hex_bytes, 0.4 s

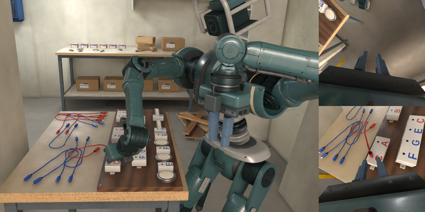R -145 502 915, -42 68 60, 82 0 57, 26. L 147 286 630, -1 100 0, 62 0 -79, 26. Base. Camera 1432, 1 31 95, 100 -3 0

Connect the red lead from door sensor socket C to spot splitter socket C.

9497E74D2800800800C33800800800800800800C39800800800
